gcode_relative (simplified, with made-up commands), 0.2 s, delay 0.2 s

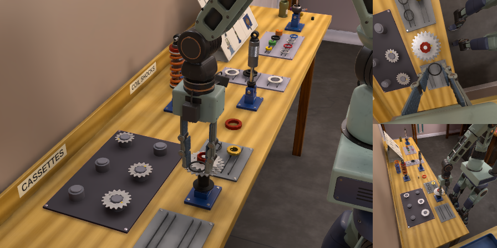R 387 104 155, 1 0 -100, -100 2 -1, 40. Base. Camera 68 949 806, 32 -79 -53, -93 -38 0

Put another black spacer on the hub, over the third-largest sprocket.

G91 G1 X2.3 Y-18.9 Z-6.4 A0.0 B0.0 C0.0 S35.8
